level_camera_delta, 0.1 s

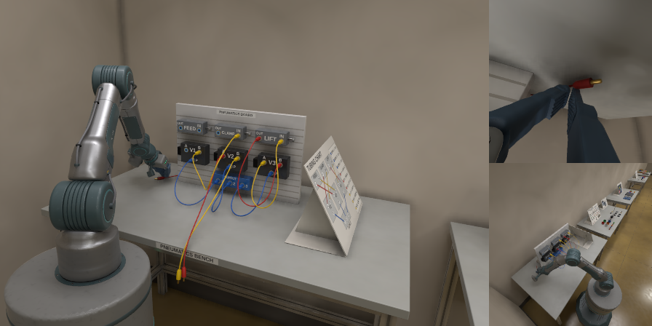R -346 570 1555, 24 73 64, -93 0 36, 4. Base. Camera 593, 1 31 95, 100 -3 0

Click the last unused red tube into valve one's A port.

R500502486499500500503 B500500500
